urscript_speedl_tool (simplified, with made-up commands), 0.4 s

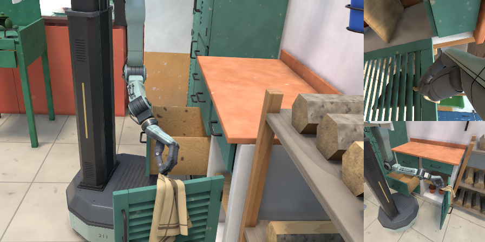R -22 706 1011, -7 78 -62, 95 -13 -27, 0, tips 18 51 148, 27 62 151, 5 60 150, -17 59 146. Camera 1364, 3 44 90, 100 -6 0

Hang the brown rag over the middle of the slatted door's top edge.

speedl(in_tool([0.094, -0.006, 0.149, 0.14, -0.09, -0.03]), a=5)
rq_move(254)
set_thumb([0.000, 0.000, 0.000])
set_index([0.000, 0.000, 0.000])
set_middle([0.000, 0.000, 0.000])
set_ring([0.000, 0.000, 0.000])
